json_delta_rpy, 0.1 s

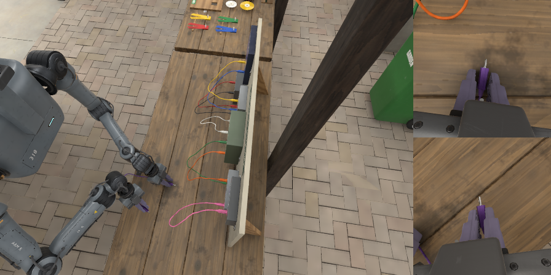R 399 -115 89, 43 -26 -86, -51 -86 0, 11. L 468 42 19, 49 -7 -87, -15 -99 0, 20. Base. Camera 724 -323 1242, -8 47 -88, 99 16 0

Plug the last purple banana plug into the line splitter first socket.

{"right": {"grip": 0.00}, "left": {"grip": 0.01}}
